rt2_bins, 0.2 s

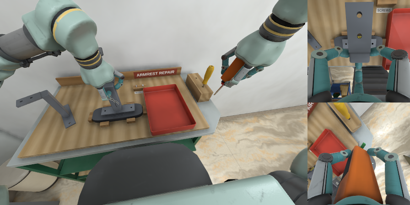R 372 -321 1099, 27 -8 -96, -90 -36 -23, 41, tips 0 -28 145, 28 16 146, -23 12 146. L 436 113 1029, 24 0 -97, 49 -86 12, 29, tips 0 32 134, 24 -15 132, -6 -4 132. Base. Head -8 48. Camera 103 -13 1316, 66 -10 -75, -15 -99 0

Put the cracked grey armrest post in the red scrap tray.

0 128 128 128 128 128 128 208 128 128 128 128 128 128 128 128 128 129 115 144 128 128 114 230 128 128 128 127 128 127 128 128 128 128 128 128 128 128
